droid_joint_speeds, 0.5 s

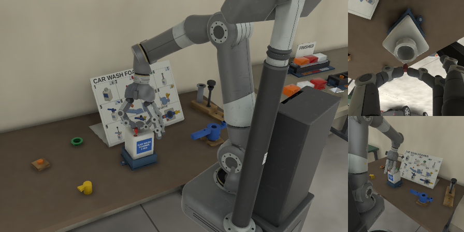R joints -7 10 -7 114 -5 79 117, 468 74 181, -16 26 -95, -85 -52 0, 6, tips 0 -17 158, 30 94 176, 0 12 160, -30 94 176. Torso joints 629. Base. Camera -362 815 911, 56 -64 -52, -73 -69 6

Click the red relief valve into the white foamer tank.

[0.00, 0.03, 0.00, 0.00, 0.02, -0.04, 0.00, 1.00, 0.000, 0.000, 0.000, 0.000, 0.000, 0.000, 0.000, 0.000, 0.000, 0.000, 0.000, 0.000, 0.000, 0.000, 0.000, 0.000]
